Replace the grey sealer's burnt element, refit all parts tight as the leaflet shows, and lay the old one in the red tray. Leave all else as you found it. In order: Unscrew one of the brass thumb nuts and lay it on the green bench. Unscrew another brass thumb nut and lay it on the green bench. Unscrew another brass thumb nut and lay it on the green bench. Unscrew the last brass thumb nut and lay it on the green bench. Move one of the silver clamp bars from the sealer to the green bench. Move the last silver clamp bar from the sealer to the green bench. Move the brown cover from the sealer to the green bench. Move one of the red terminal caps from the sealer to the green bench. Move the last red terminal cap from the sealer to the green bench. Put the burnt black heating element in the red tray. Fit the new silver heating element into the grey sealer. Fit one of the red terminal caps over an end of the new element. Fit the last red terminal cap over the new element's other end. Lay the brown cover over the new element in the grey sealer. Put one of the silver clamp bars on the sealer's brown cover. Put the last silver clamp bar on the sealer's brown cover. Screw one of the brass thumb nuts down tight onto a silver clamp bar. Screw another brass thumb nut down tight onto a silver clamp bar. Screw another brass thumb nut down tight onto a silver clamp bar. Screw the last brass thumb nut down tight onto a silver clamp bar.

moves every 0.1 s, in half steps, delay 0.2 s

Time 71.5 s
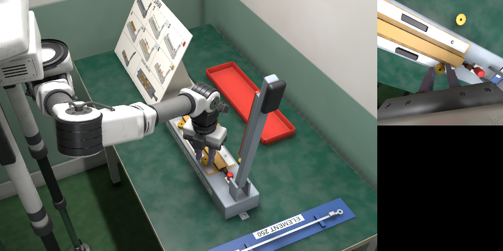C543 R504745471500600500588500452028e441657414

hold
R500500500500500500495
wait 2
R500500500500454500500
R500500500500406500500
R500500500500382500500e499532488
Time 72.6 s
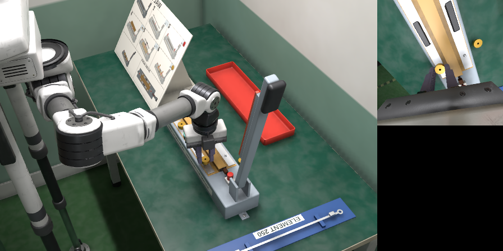C543 R504744471500600500595500530023e441662412

R498500501500382500500
R498500501500382500500
R498500501500380500500
R498500501500380500500e501524496
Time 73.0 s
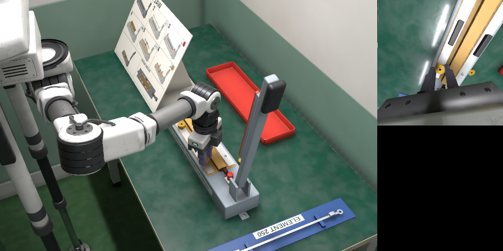C543 R505744471500600500541500591023e441666411

R498500501500380500500
R498500501500380500500
R498500501500380500500
R498500499499382498500
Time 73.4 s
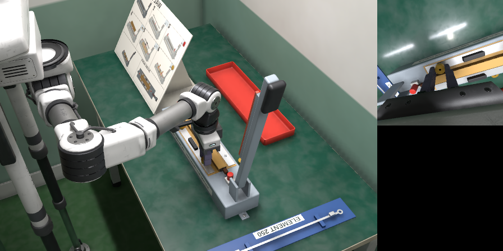C543 R505744471500600500460500592023e441670410

R499500498499382498500
R499500498500380500500
R500500500498380501500
R500500500499380498500
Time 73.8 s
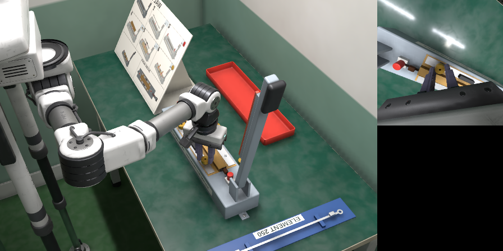C543 R505744471500600500405500532023e441673409

R500500500499380498500
R500500500499380498500e496518495
R500500500499382498500
R500500500499382498500
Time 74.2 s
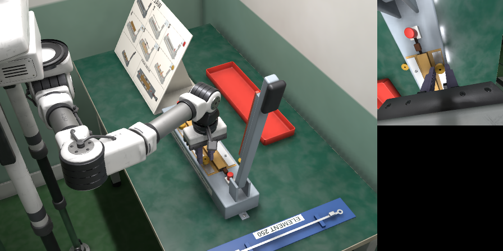C543 R504744471500600500413500450023e441675409

R500500500499380498500
R500500500500380500500
R500500500502380499500
R500500500502380499500
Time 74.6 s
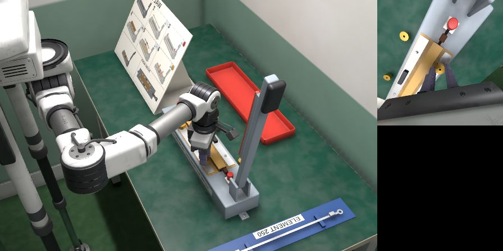C543 R504744471500600499478499402023e441678409

R500500500500388500510
R501500502502422499506
R501500502502460499500
R501500502500486500500
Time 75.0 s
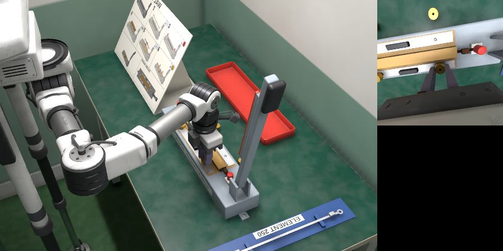C543 R504744471500600499555500416023e441679409

R500500500500496500500
hold
hold
hold
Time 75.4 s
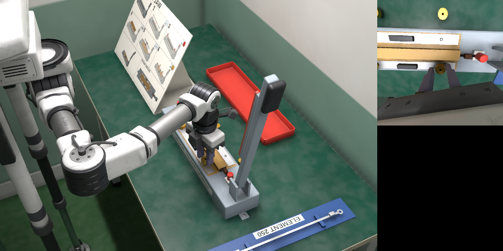C543 R504744471500600500563500423029e441679409

hold
R500500500500546500500e500504500
R500500500500592500500
R500500500500618500500
R500500500500618500500
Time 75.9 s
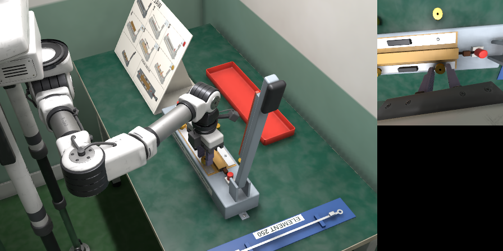C543 R504744471500600500547500411029e441680408

R500500500501620502500
R500500500501620502500
R500500500500620500500
R500500500500618500500
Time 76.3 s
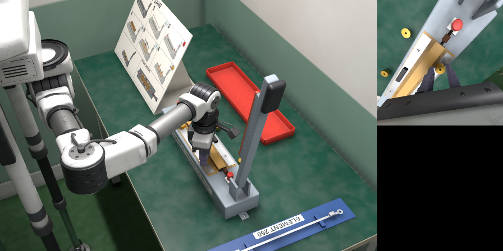C543 R504744471500600500466500406029e441678409

R500500500500618500500e498494499
R500500500500620500500
R500500500500620500500
R500500500500620500500
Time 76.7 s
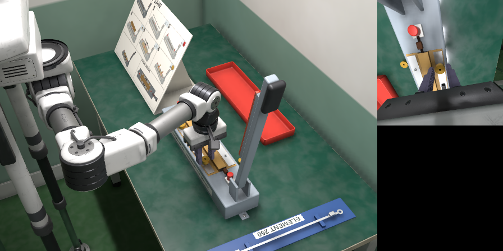C543 R504744471500600500407500462029e441676409

R500500500500620500500
R500500500500618500500
R500500500500618500500
R499500498500620500500
